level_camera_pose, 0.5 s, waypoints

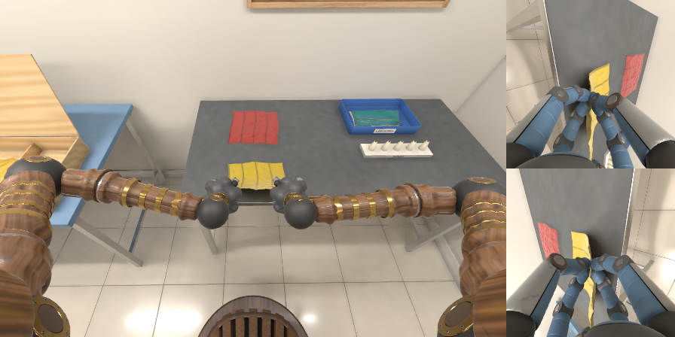R 121 713 456, 1 70 71, -71 50 -49, 4, tips 0 -13 177, 12 1 177, 2 10 176, -11 -3 176. L -102 714 455, 0 71 71, -71 -50 50, 0, tips 0 4 178, 13 -1 177, -1 -14 177, -13 -1 178. Base. Head 0 52. Camera 1641, 0 79 61, 100 0 0
R530678364501570571429550451004t500500500i500500500m500500500r500500500 L474679364500571571429450550000t500500500i500500500m500500500r500500500 B500500500 E500500

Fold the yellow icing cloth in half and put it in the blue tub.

R530658372501585552429537440000t500515490i475499483m498477484r522502485 L474658372500585552429463560000t500481487i474501483m501526483r528500481
